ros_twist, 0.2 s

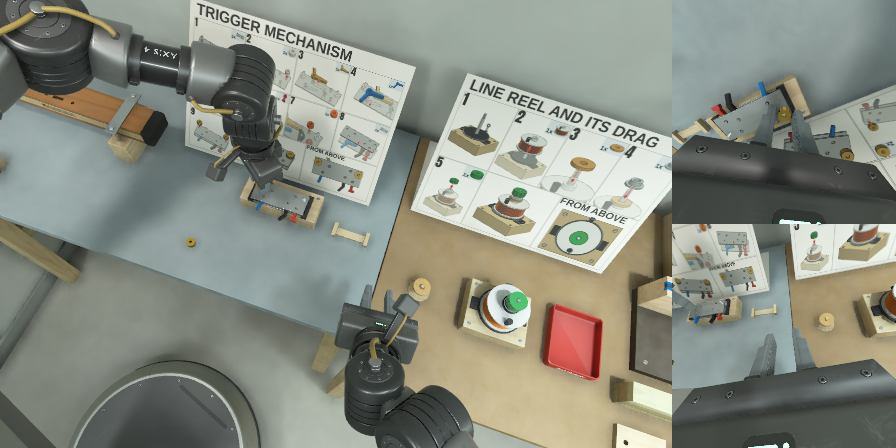R 538 -222 146, 69 32 -65, 42 -91 0, 24. L 602 98 67, 0 0 -100, 33 94 0, 23. Base. Camera 309 -231 843, 37 18 -91, 61 -79 9

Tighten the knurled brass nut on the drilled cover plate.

right_twist: {linear: {x: 0.000, y: 0.000, z: 0.000}, angular: {x: 0.00, y: 0.00, z: 0.00}}
right_gripper: {position: 0.024}
left_twist: {linear: {x: -0.001, y: -0.002, z: -0.001}, angular: {x: 0.00, y: 0.00, z: 0.08}}
left_gripper: {position: 0.012}
cmd_vel: {linear: {x: 0.000, y: 0.000}, angular: {z: 0.00}}
